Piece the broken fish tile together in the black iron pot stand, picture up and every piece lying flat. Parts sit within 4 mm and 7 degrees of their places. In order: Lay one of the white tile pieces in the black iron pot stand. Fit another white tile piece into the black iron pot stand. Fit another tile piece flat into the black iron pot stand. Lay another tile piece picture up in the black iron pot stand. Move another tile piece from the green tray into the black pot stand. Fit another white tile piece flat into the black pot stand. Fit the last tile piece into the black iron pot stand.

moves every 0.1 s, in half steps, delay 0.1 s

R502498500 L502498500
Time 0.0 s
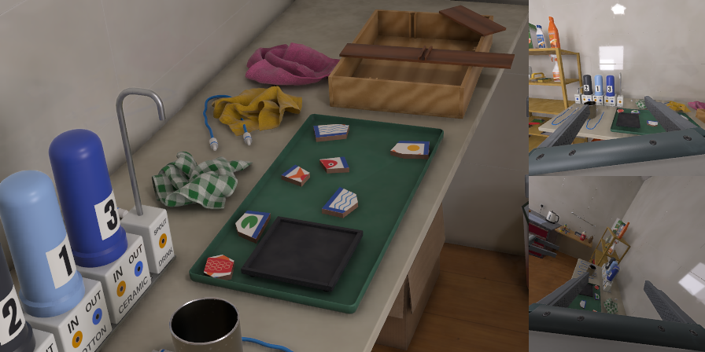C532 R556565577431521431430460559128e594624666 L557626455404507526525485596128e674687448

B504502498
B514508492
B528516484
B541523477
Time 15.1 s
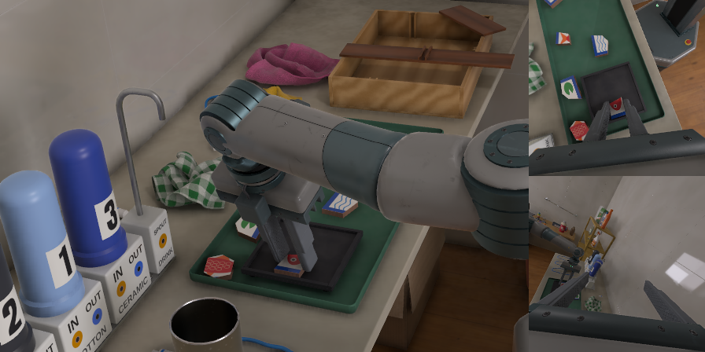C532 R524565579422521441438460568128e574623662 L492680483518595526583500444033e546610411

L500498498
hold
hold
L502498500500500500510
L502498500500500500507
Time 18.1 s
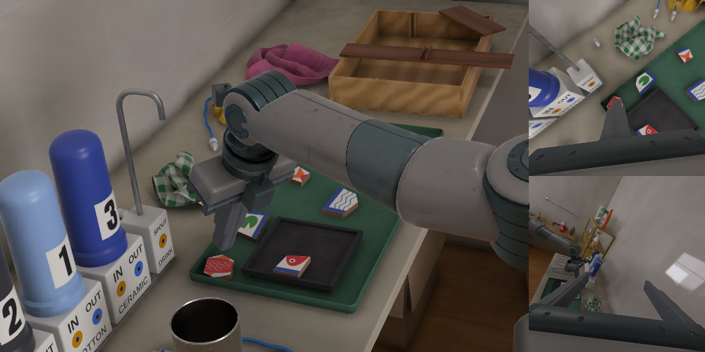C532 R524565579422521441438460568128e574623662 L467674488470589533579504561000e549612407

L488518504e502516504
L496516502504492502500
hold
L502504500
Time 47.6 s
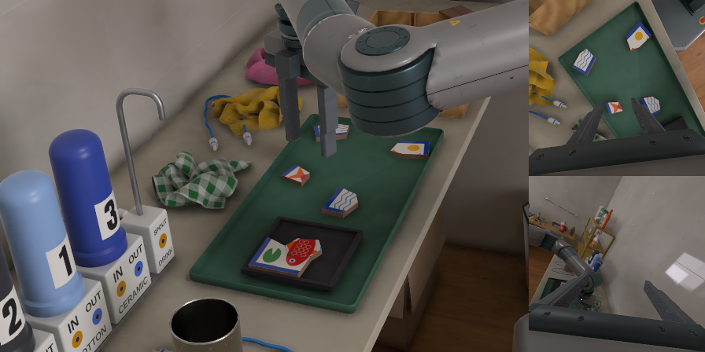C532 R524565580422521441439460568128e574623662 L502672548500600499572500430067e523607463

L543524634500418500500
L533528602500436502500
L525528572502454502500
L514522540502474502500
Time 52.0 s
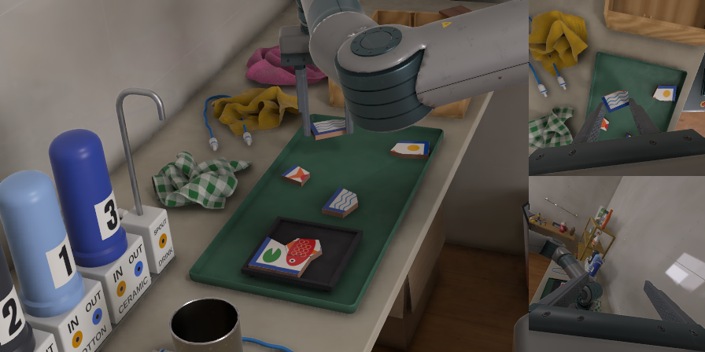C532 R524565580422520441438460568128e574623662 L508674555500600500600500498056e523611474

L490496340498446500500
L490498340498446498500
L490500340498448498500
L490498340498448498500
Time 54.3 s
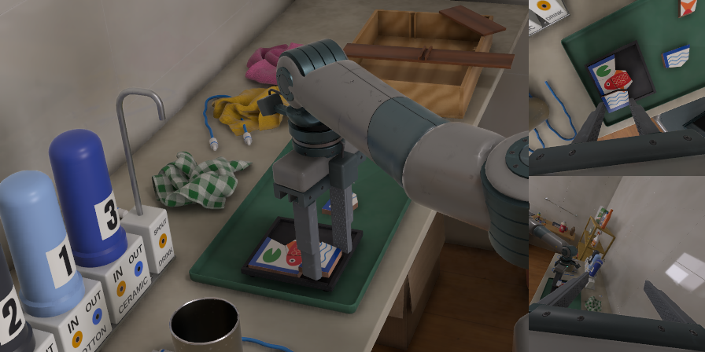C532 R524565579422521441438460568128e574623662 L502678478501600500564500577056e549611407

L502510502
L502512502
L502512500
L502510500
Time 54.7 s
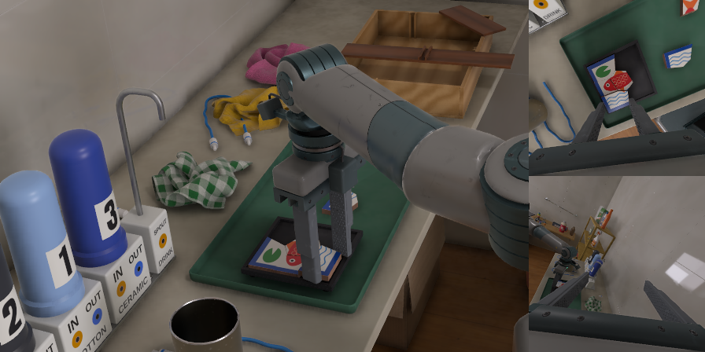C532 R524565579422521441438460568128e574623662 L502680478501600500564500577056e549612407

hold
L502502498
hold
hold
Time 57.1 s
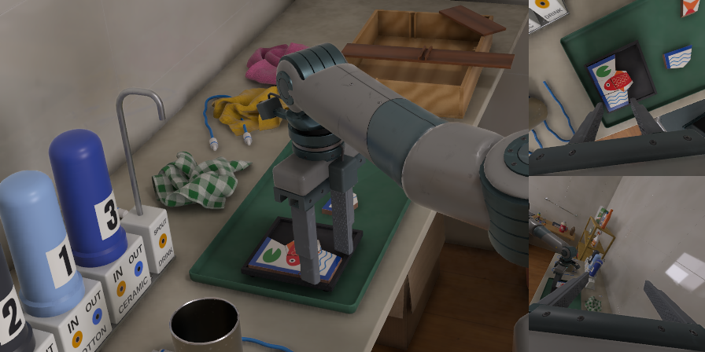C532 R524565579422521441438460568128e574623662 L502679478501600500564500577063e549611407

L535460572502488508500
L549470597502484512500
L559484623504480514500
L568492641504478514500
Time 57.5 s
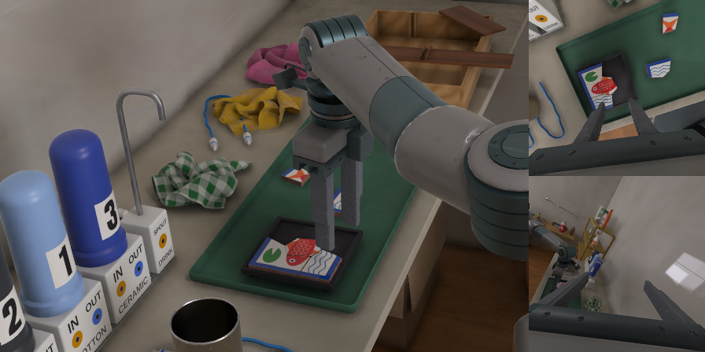C532 R524565579422521441439460568128e574623662 L508674490496600500558502581053e546610411

L572496649506476514500
L574498653508474514500
L574498651508474516500e445538629
L574498651508474516500e446528643
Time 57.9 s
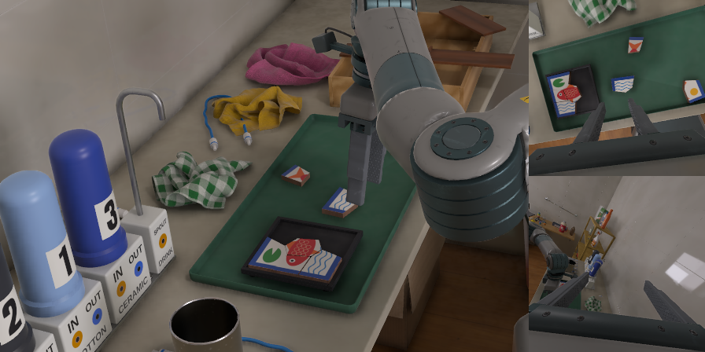C532 R524565580422521441439460568128e574623662 L519673514487599502546504589053e537616426

L574498651510474516500e448508653
L572498649510474514500e450486659
L568506639510478514500e460480654
L559514623510480512500e474482646
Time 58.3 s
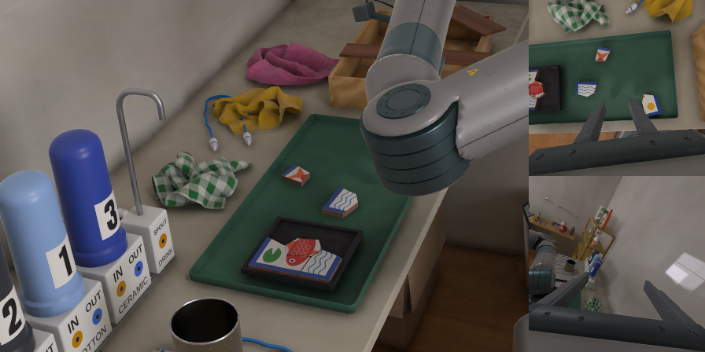C532 R524565580422521441439460568128e574623662 L531673540477597505532503595053e528619451

L547520595508484508500e483484610
L535522566506488506500e493494580
L520520536
L510518514
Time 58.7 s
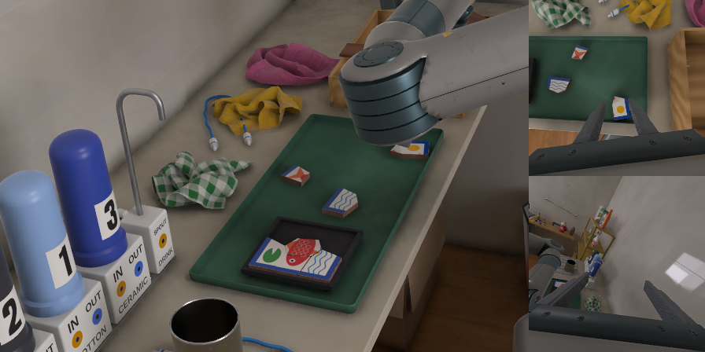C532 R524565580422521441439460568128e574623662 L539677556472596506523501597053e524615473

hold
hold
hold
hold
hold
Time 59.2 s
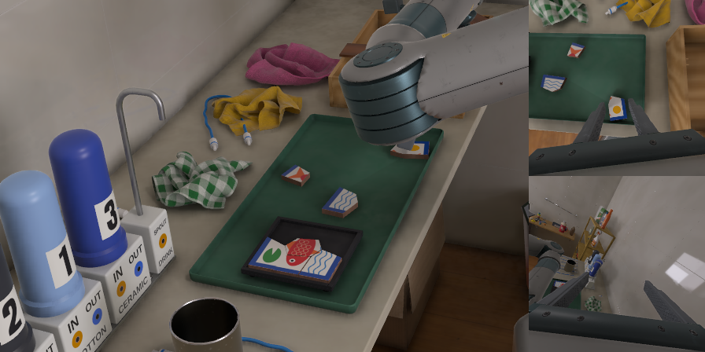C532 R524565580422521441439460568128e574623662 L539679557471596506522500597053e524617475

hold
L502500496
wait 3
L500504498
L500512498
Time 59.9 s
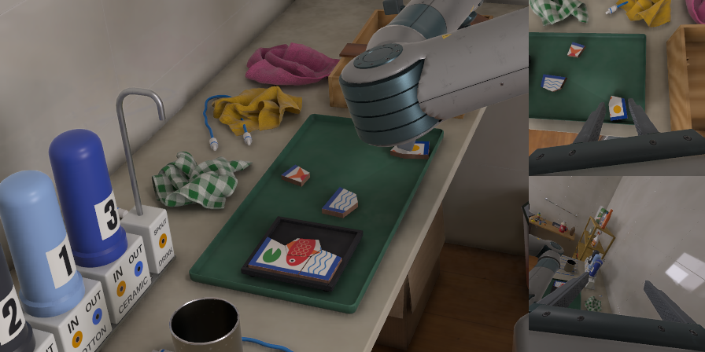C532 R524565580422521441438460568128e574623662 L539679556471596506522500597053e524617475

L500518498
L502520498
L502514498
L502510500
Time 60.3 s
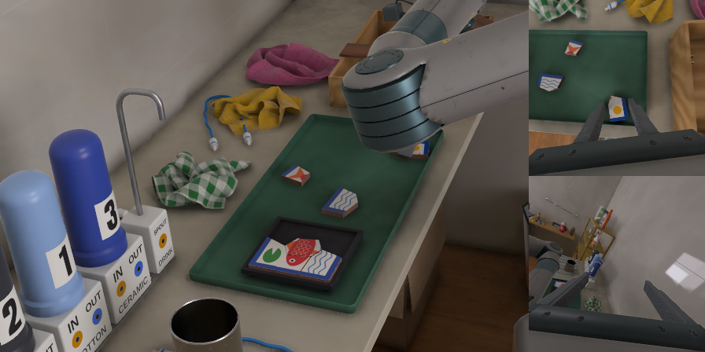C532 R524565580422521441438460568128e574623662 L539682556472596506522500597053e525619474

hold
hold
hold
L500498498500500500483
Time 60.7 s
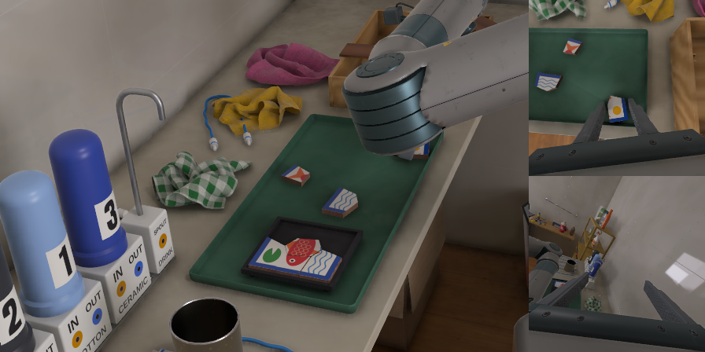C532 R524565580422521441438460568128e574623662 L539683556471596506522500597053e525620474

hold
hold
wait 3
L502484498
L500470496502498500500
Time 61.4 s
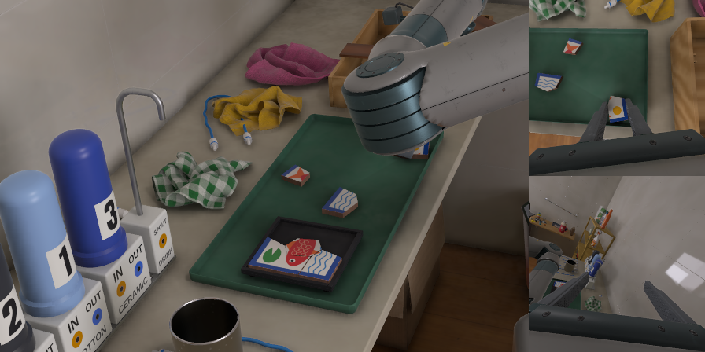C532 R524565580422521441438460568128e574623662 L539683556472596506522500597041e525620474

L488454484502490500500
L474450466500478500500
L449454439500460500500e491452452
L427462413500442500500e491438430
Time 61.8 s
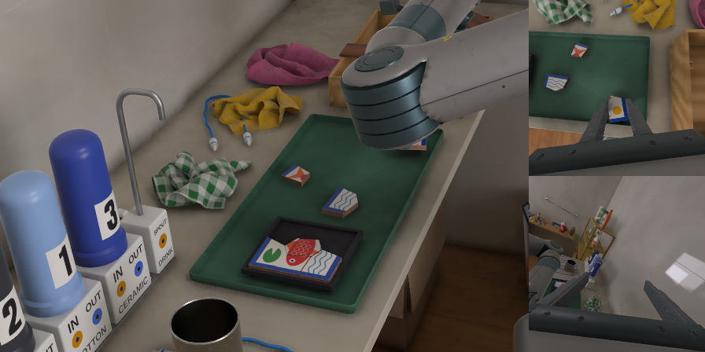C532 R524565580422520441438460568128e574623662 L537677554471596505518500598041e524616473

L405474391500426500500e499450414
L395486377500418500500e507468402
L389494369498412500500e515488404
L385496365498410500500e513464412
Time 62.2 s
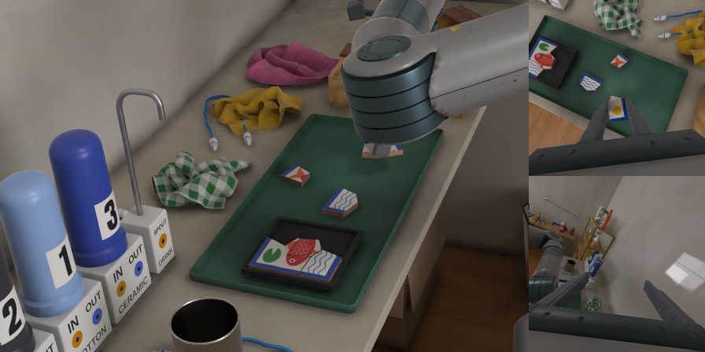C532 R524565580422520441438460568128e574623662 L523673538472596495480500598041e524608459

L385496365498410500500e515464418
L385496367498412502500e515470430
L395498377500418502500e517488440
L409500391500428502500
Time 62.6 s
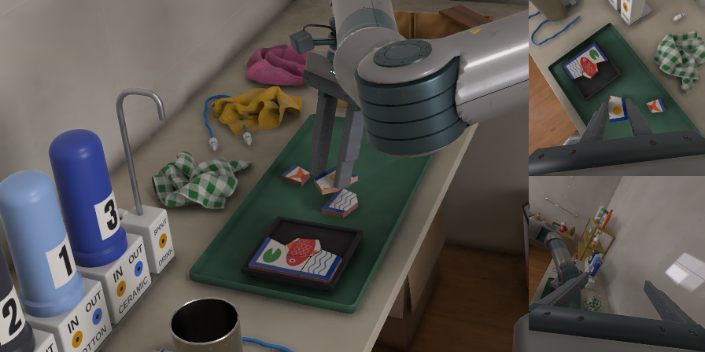C532 R524565580422521441438460568128e574623662 L504672516479596481434501575041e527603445

L429504417500444502500
L451512441498460502500
L472516468498476502500
L488516484
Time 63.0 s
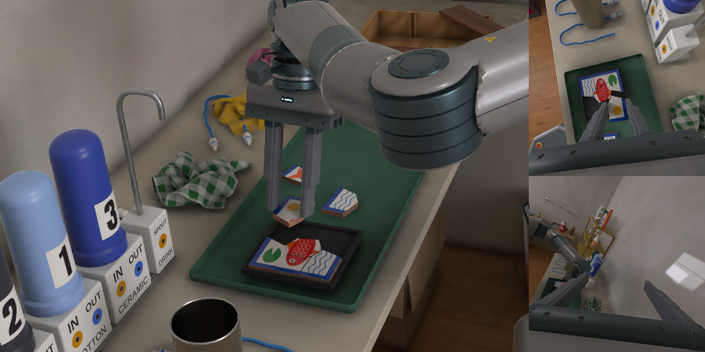C532 R524565579422521441438460568128e574623662 L490673501487596475411501546041e529603438

L498514496
L502510500
L502508500
hold
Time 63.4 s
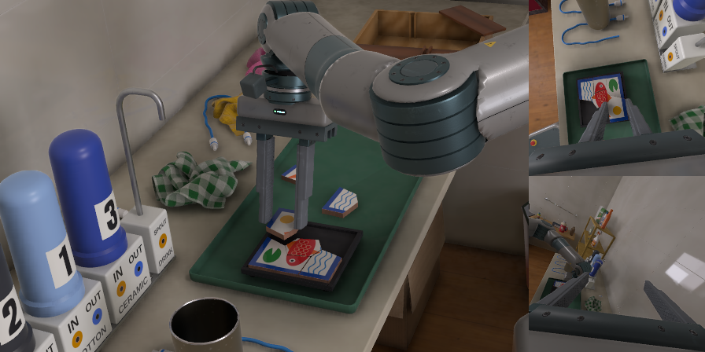C532 R524565580422521441438460568128e574623662 L488676499488596473409500542041e529605438

L502502500
hold
hold
hold
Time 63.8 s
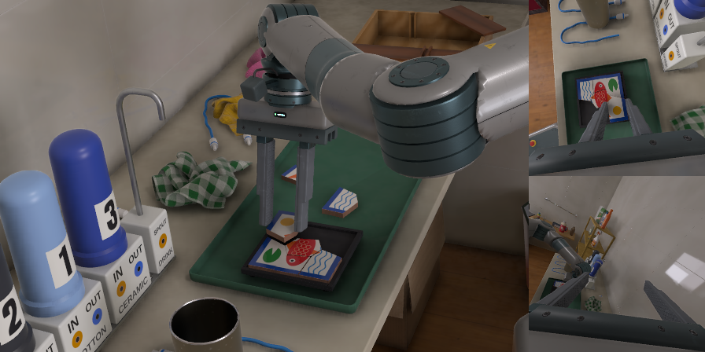C532 R524565580422521441438460568128e574623662 L488677499488596473409500542041e529605438

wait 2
L502502500
L502506500
L502512500
L502512500
L502510500
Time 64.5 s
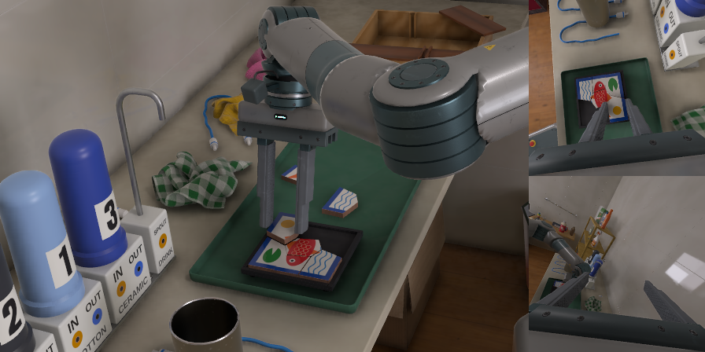C532 R524565580422521441438460568128e574623662 L488678499488596473409500542041e529606439

L500506500
L500504500
L500502502
hold
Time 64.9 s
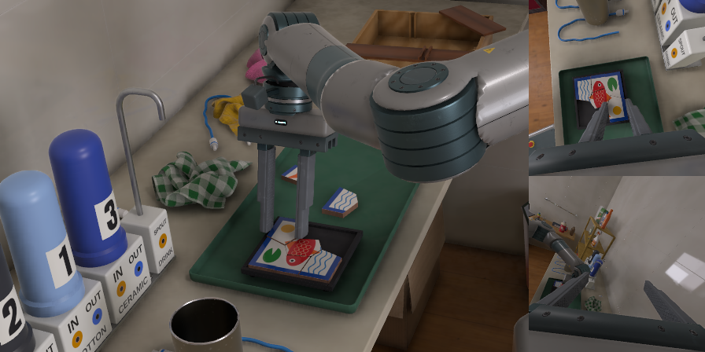C532 R524565580422521441438460568128e574623662 L488680499488596473409500542041e529607439

hold
hold
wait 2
L502498500500500500510
L502498500500500500507
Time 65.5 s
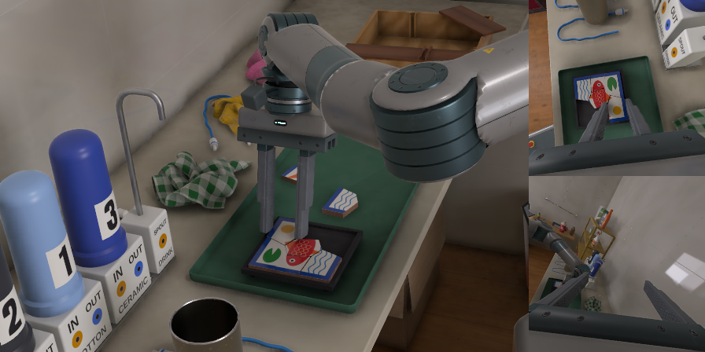C532 R524565580422521441438460568128e574623662 L488680499488596473409501542041e529607439

hold
hold
L502494500
L502486500
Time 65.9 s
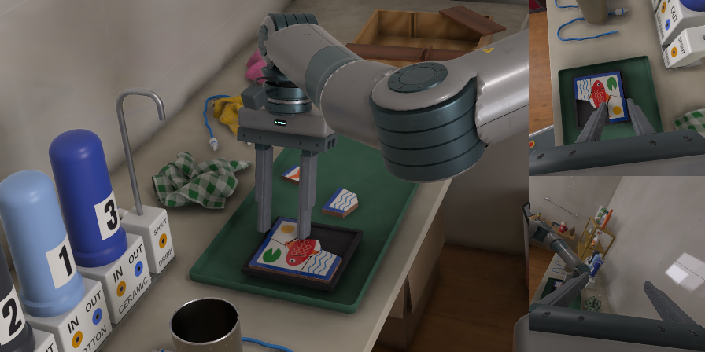C532 R524565580422521441438460568128e574623662 L488680499488596473409501542048e529607439

L500482500
hold
hold
L502498498
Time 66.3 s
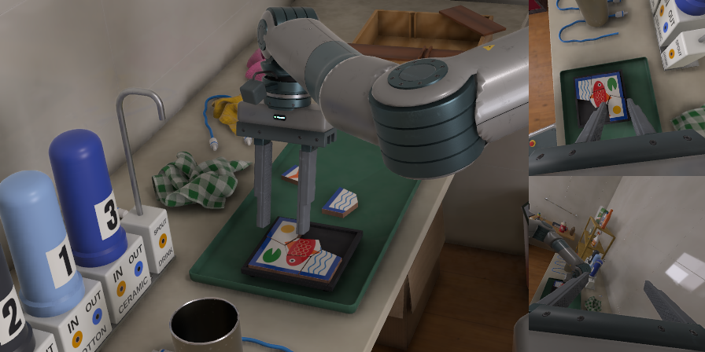C532 R524565580422521441438460568128e574623662 L488678499488596473409501542048e529606439

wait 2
L514480512500506500505
L530464526500512500500
L555460551502522502500
L573472567502530502500
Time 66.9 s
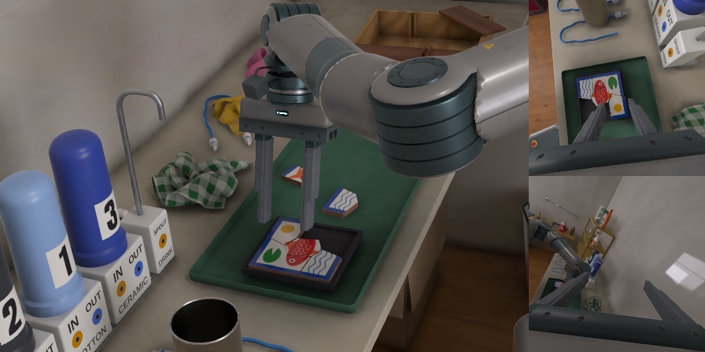C532 R524565579422521441438460568128e574623662 L490676501488596474410501544053e529605439

L583496579500536500500
L583514577498536500500e487512546
L571524565498530500500e489516546
L553526547500522500500e492514534
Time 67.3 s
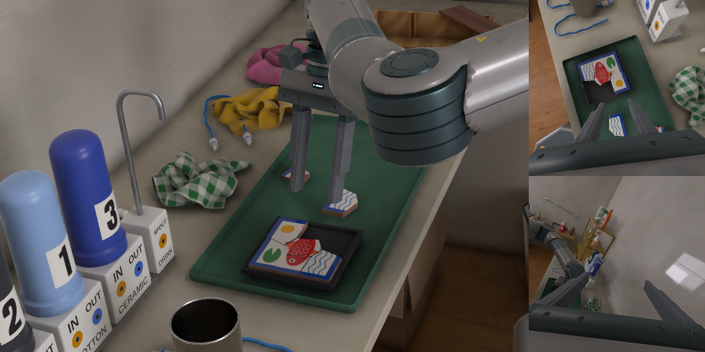C532 R524565580422521441439460568128e574623662 L502674512482596477420500560053e527605444

L532522526e496514522
L514518510e500514508
hold
L502504500
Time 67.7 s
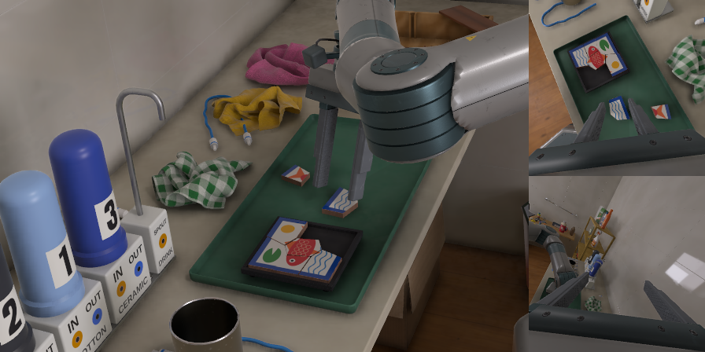C532 R524565580422521441438460568128e574623662 L509678519480595478426500567053e526607449

hold
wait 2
L500504500
L500512500
L502518500
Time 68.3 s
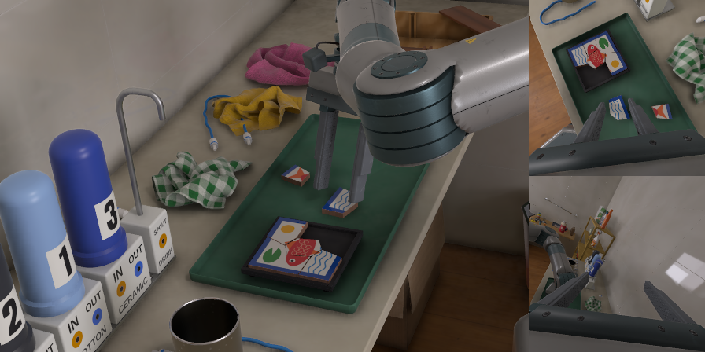C532 R524565580422521441438460568128e574623662 L509679519480596478426500567053e526608449

L502520500
L502516498
L502510498
L502504498
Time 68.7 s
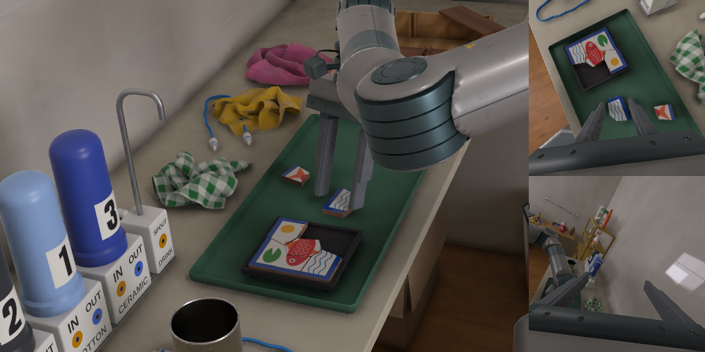C532 R524565580422521441438460568128e574623662 L509682519480596478426500567053e526610449

hold
L500500500
hold
hold
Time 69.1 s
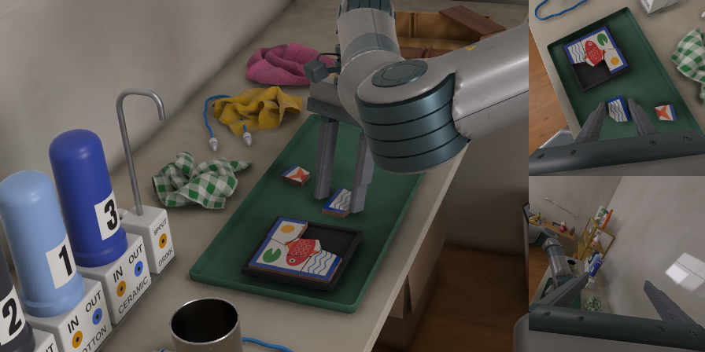C532 R524565580422521441438460568128e574623662 L509683519480596478426500567053e527610449

L502498500
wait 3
L502498500
hold
hold
L502498500500502500482
hold
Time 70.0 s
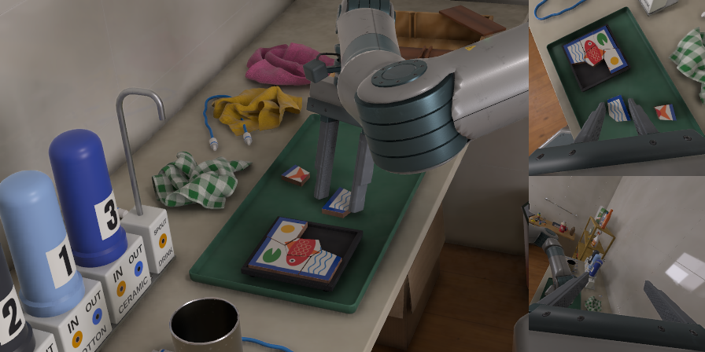C532 R524565580422521441438460568128e574623662 L509683519480596478426500567052e527611449

hold
hold
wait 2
L502484500
L502470498
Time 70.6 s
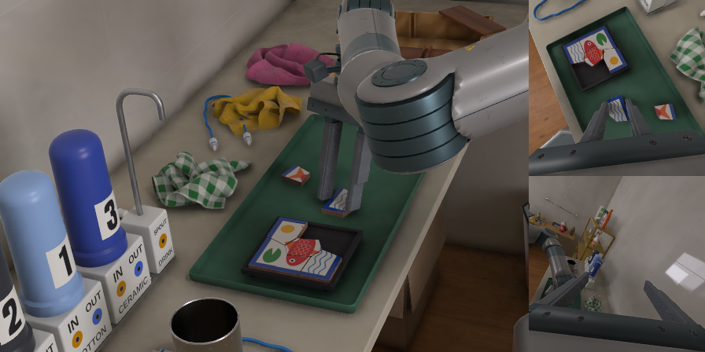C532 R524565580422521441438460568128e574623662 L509683519480596478427500568041e527610449

L502454496500510500500
L502448492500522500500
L502452488500542500500
L500462482500558500500
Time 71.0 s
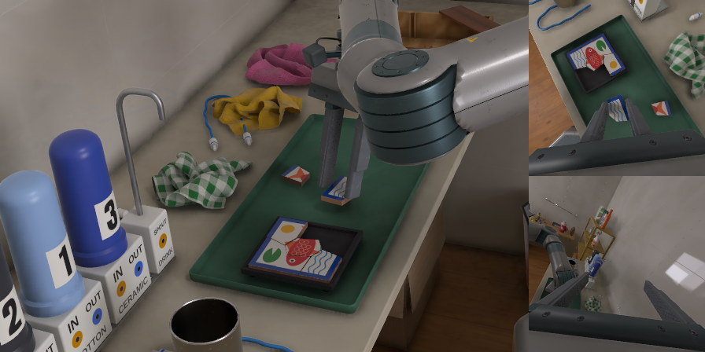C532 R524565580422521441438460568128e574623662 L509676518478596480432500573041e526607448

L500476478500576500500e517470436
L500486476500586500500e523470426
L500492474500592500500e529472420
L502496474500592500500
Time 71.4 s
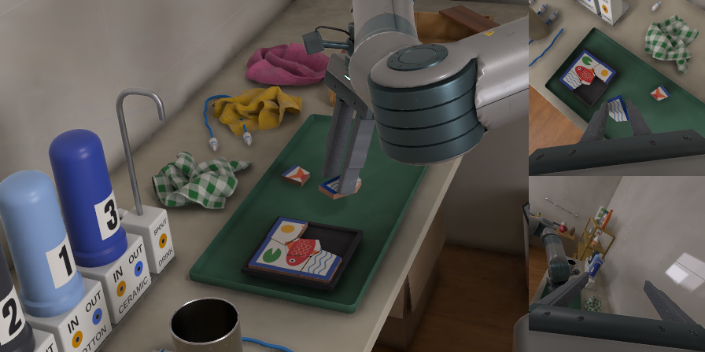C532 R524565580422521441438460568128e574623662 L509672515472595491469500595041e529602438

L502496474500592500500
L502498474500592500500
L500498474500594500500
L500498474500594500500e545484425
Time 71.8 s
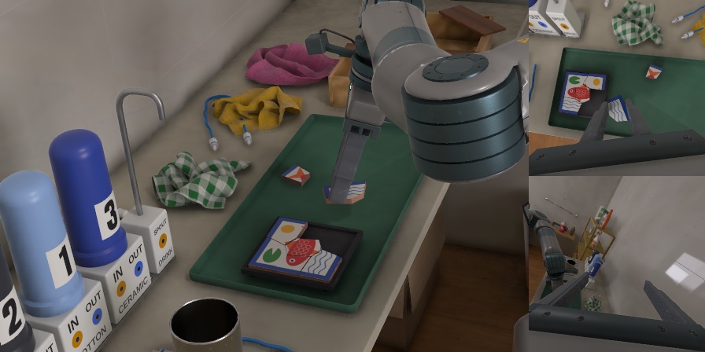C532 R524565580422521441438460568128e574623662 L509672511471596506522500598041e535599424

L500498474502594500500e545482431
L502498474502594500500e541480442
L502498474502594500500e537484450
L500496474500594500500e530484460
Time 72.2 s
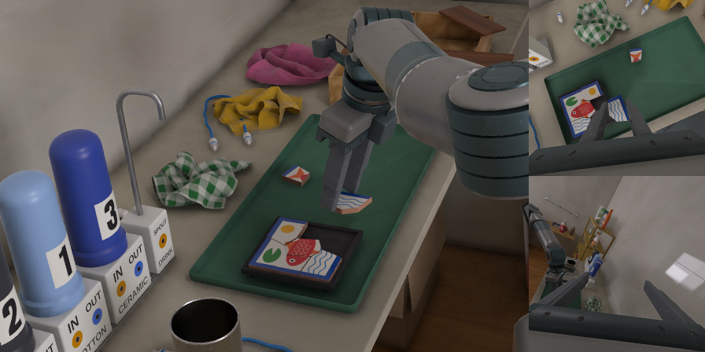C532 R524565579422521441438460568128e574624662 L508672506479596521569500572041e542596412

L500496474500594500500
L500496476500594502500
L500498476500594502500
L500498476500594502500
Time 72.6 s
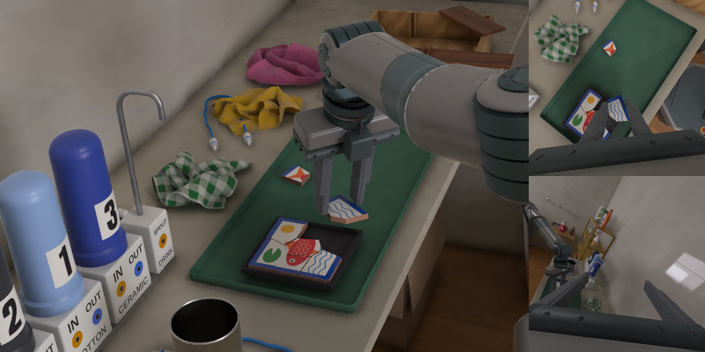C532 R524565579422521441438460568128e574624662 L508672502492595529597500526041e547594406

L500498474500594500500
L502498476500594500500
L502498478500588500500e480500524
L502498480500578500500e480500524
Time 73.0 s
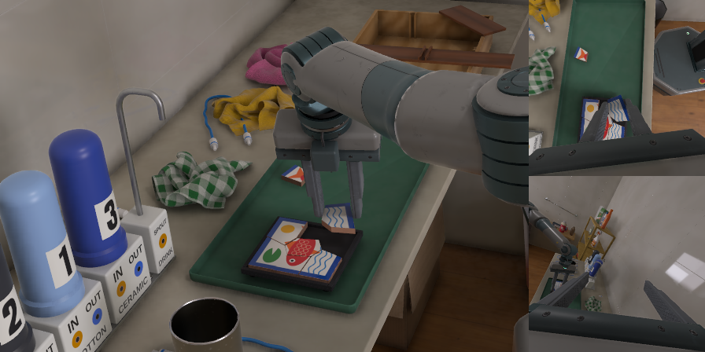C532 R524565579422521441438460568128e574623662 L508672498508595529596500473041e547594406

L502504484498560502500e480498524
L502512490498542502500
L502516494498524502500
L500516496500512500500
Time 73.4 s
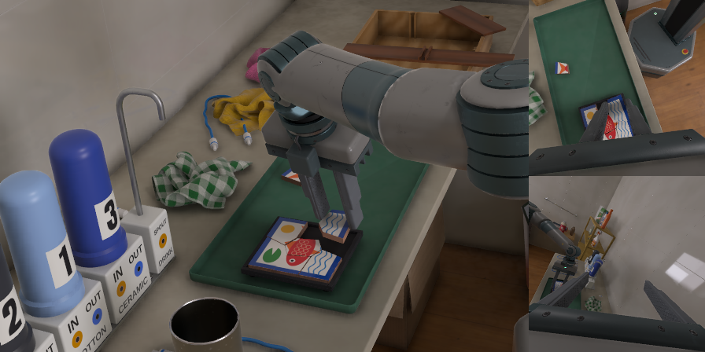C532 R524565579422521441439460568128e574624662 L508673495517596524582500442041e544594410

L502514498
L502512500
hold
L502504500
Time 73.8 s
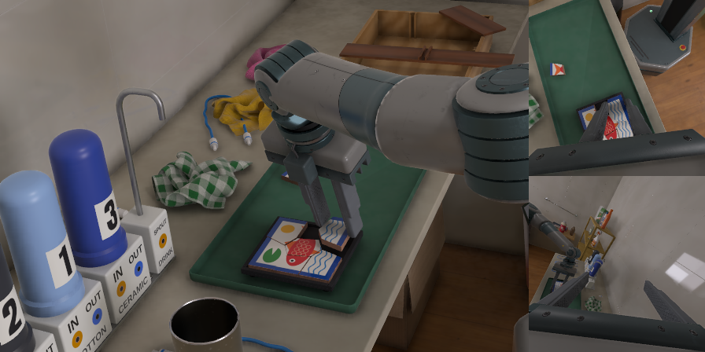C532 R524565579422521441438460568128e574623662 L508676495518596523580500440041e544595410

L502502500
hold
hold
hold
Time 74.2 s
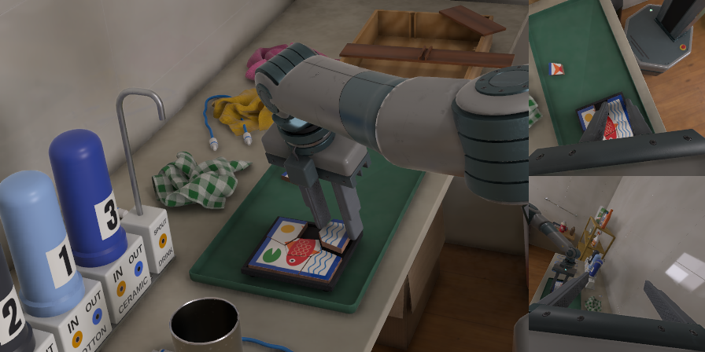C532 R524565579422521441438460568128e574623662 L508677495518596523580500440041e544596410

L502502502
L500506502
L500512502
L500514500
L502512500
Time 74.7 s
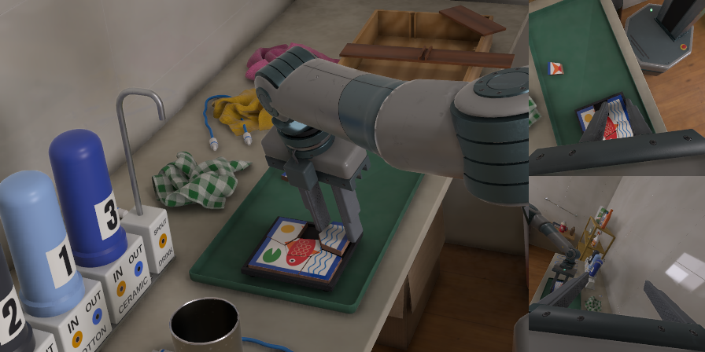C532 R524565579422521441438460568128e574623662 L508678495518596523580500440041e543596411

L502508500
hold
L504500500
hold
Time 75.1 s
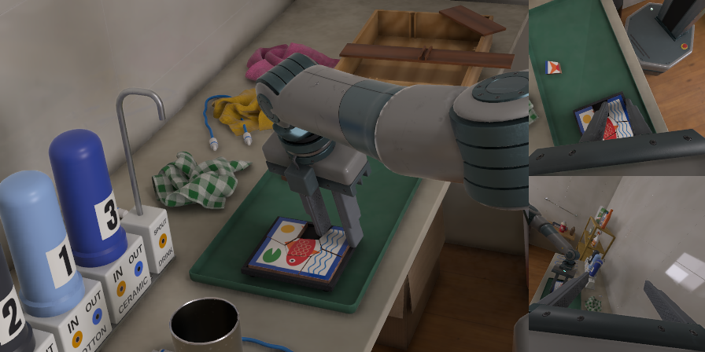C532 R524565579422521441438460568128e574623662 L508680495518596524580500440041e543598411

hold
hold
L502498500500500500510
L502498500500500500507
hold
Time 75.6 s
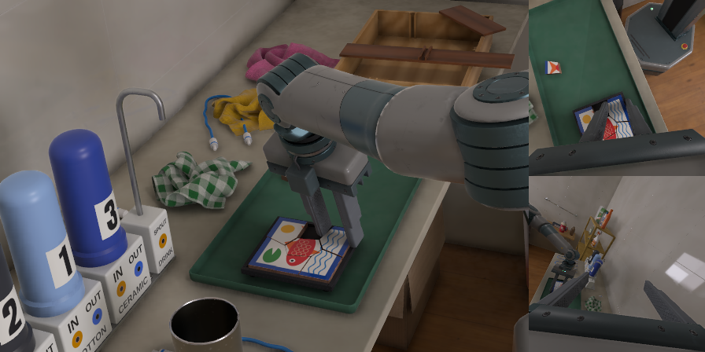C532 R524565579422521441438460568128e574623662 L508680495518596524580500440042e544598411

hold
hold
L502490502
L502484502
hold
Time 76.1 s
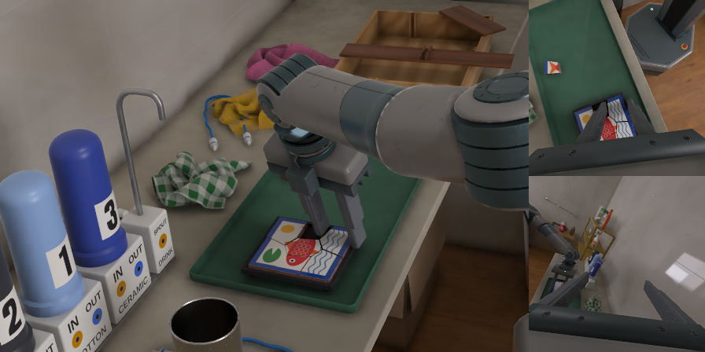C532 R524565579422521441438460568128e574623662 L508680495518596524580500440048e544598411

hold
L502496500
hold
hold
L498480516498500502503
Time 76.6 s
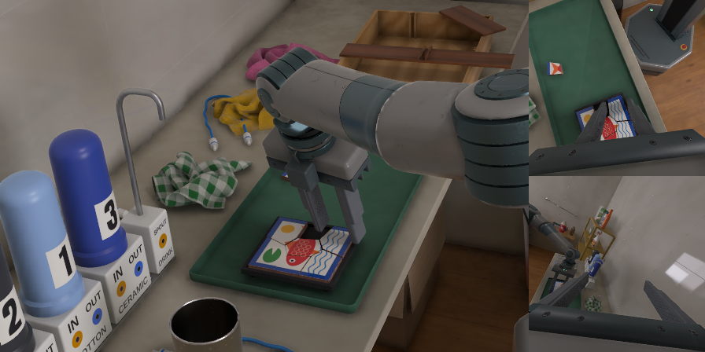C532 R524565579422521441438460568128e574623662 L508678495518596524580500440048e544597410

L492464536496502504500
L485460566492502508500
L479470590488502510500
L475484616484504512500e429480617
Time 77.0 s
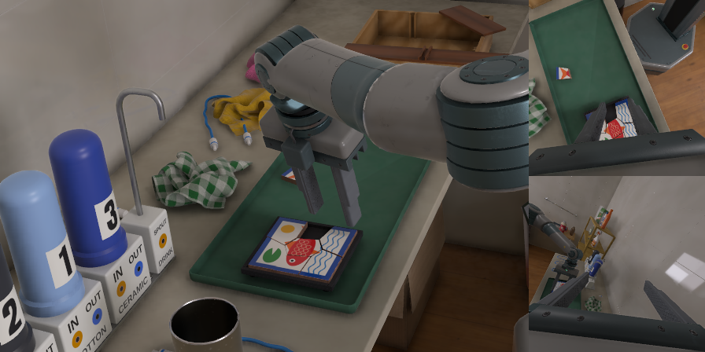C532 R524565579422521441439460568128e574623662 L506674502515597521579500439051e541595414

L471492630482504514500e426480639
L470496638480504516500e428482659
L468500638480504516500e438484665
L471512630482504516500
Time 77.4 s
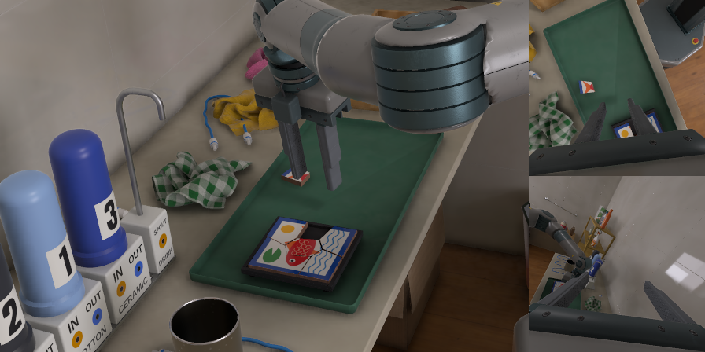C532 R524565580422521441439460568128e574623662 L501673523508599510578500437051e529591435

L473524616486504514500
L481528588490502512500
L487528562492502508500
L492522534
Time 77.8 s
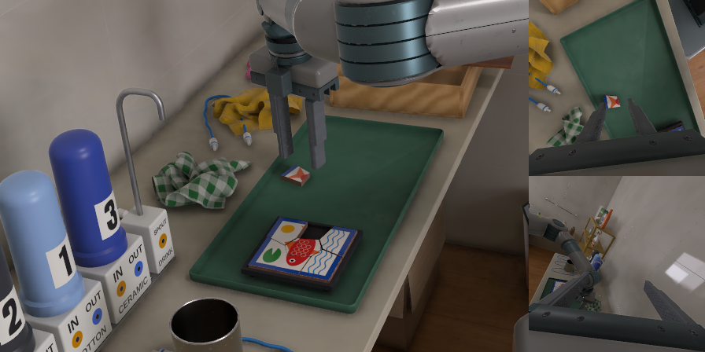C532 R524565580422521441439460568128e574623662 L497676542501600501577500436051e522591460

L498516514
L500510502
hold
hold
